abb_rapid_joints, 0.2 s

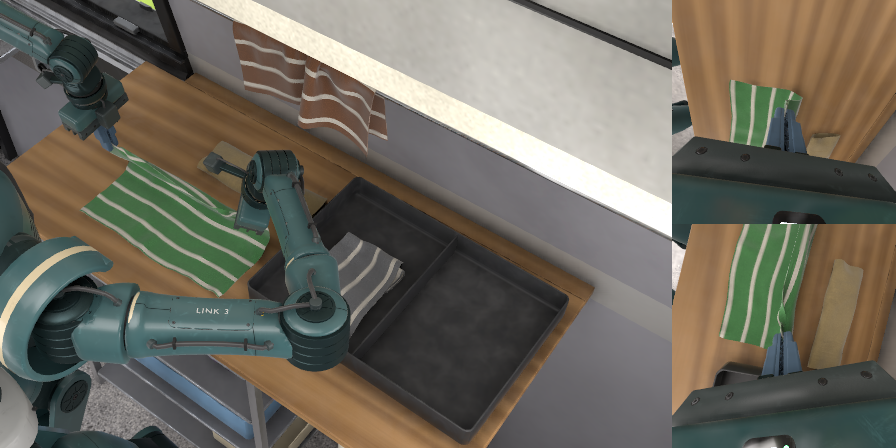R joints 88 59 -94 112 100 -60 -71, 440 -163 104, 9 45 -89, 85 44 30, 2. L joints 114 36 -121 115 95 -66 -16, 422 139 107, 11 0 -99, 99 -1 11, 3. Torso joints 381. Base. Camera -254 -878 1290, 50 38 -78, 60 -80 0
T_ROB_R: MoveAbsJ [88.1,58.7,-94.5,111.8,100.0,-60.5,-71.3], vmax, fine, tool0;
T_ROB_R: g_MoveTo 2.2;
T_ROB_L: MoveAbsJ [114.4,36.1,-121.1,115.5,95.0,-65.7,-16.0], vmax, fine, tool0;
T_ROB_L: g_MoveTo 2.6;
Set_torso [380.8];
Set_base [0.0,0.0,0.0];

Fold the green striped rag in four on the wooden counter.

T_ROB_R: MoveAbsJ [87.4,58.9,-95.6,113.4,98.3,-61.2,-78.8], vmax, fine, tool0;
T_ROB_R: g_MoveTo 0.0;
T_ROB_L: MoveAbsJ [113.0,36.1,-121.9,117.1,94.4,-64.9,-14.4], vmax, fine, tool0;
T_ROB_L: g_MoveTo 1.5;
Set_torso [380.0];
Set_base [0.0,-0.1,0.0];
